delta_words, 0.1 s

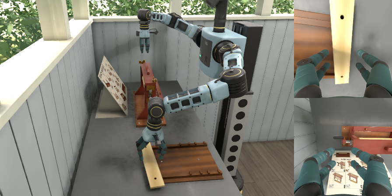R -18 385 1530, 0 100 0, 12 0 -99, 38, tips 18 -27 131, 19 27 131, -19 27 131, -19 -27 131. L 13 638 772, -10 100 -2, -98 -10 -20, 67, tips 19 41 131, 19 -42 131, -19 -42 131, -19 42 131. Base. Camera 705, 0 44 90, 100 0 0

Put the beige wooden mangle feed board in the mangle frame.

R right 0 close 1t500500500i500500500r500500500 L down 6 near 1 open 1t500500500i500500500m500500500r500500500 B500500500
